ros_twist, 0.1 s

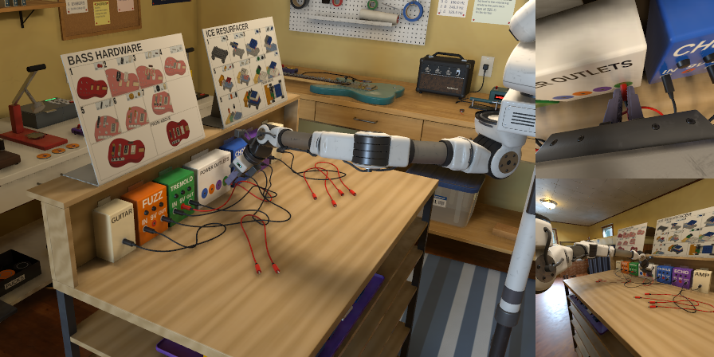R 981 140 904, 62 -1 -78, -1 -100 0, 11. Base. Camera 113 1501 1600, 44 -81 -39, -87 -49 3

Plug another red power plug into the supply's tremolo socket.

twist: {linear: {x: 0.000, y: 0.000, z: 0.000}, angular: {x: 0.00, y: 0.00, z: 0.00}}
gripper: {position: 0.022}
cmd_vel: {linear: {x: 0.000, y: 0.000}, angular: {z: 0.00}}
